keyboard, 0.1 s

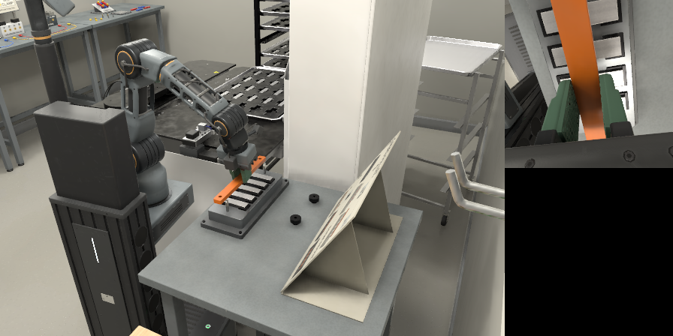R -49 641 1099, 12 97 21, 88 -1 -47, 24. Base. Camera 1660, -1 49 87, 100 3 0

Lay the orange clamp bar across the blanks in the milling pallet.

> d1 f1 x14
